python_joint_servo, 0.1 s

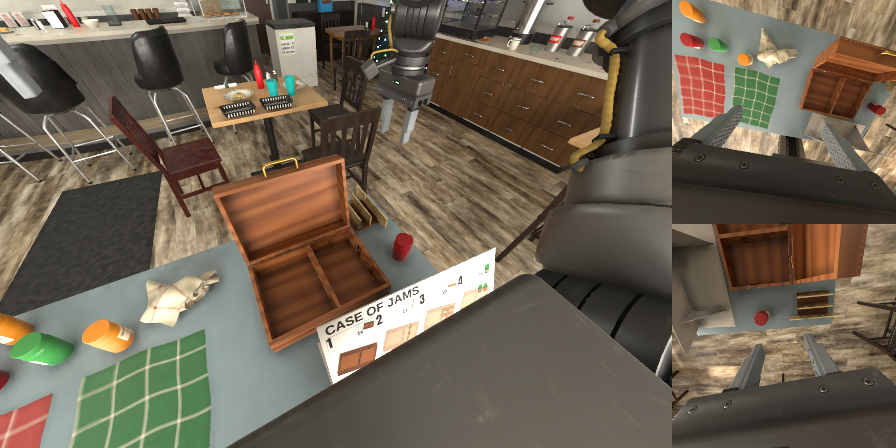R joints 141 36 -136 90 -80 40 -147, 524 -383 417, 0 1 -100, 99 15 0, 56. L joints 157 3 -144 74 -84 74 129, 488 200 596, 0 0 -100, 0 -100 0, 110. Torso joints 778. Base. Head -26 49. Camera 121 -34 671, 59 -29 -75, -43 -90 0
right.servo_j([2.461, 0.622, -2.368, 1.577, -1.388, 0.693, -2.561])
right.gripper.move(0.056)
left.servo_j([2.740, 0.053, -2.519, 1.296, -1.463, 1.298, 2.252])
left.gripper.move(0.110)
torso.move(0.778)
base.move(0.000, 0.000, 0.000)
head.move(-0.449, 0.849)

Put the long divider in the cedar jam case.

right.servo_j([2.420, 0.624, -2.396, 1.479, -1.393, 0.676, -2.510])
right.gripper.move(0.052)
